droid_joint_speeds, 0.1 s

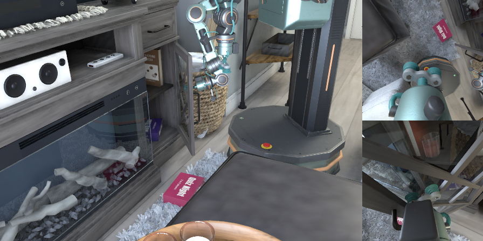R joints 66 8 28 93 12 101 -9, 463 -178 454, 95 -17 -26, -19 -98 -6, 40. L joints 127 32 32 125 44 -8 -10, 411 258 687, 1 0 -100, 0 -100 0, 40. Torso joints 452. Camera 825 1427 1095, -18 -88 -44, -97 22 -4

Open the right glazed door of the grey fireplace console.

[0.23, -0.17, -0.34, 0.33, -0.10, -0.44, 0.44, 0.00, 0.00, 0.00, 0.00, 0.00, 0.00, 0.00, 0.00, 0.00, 0.000]
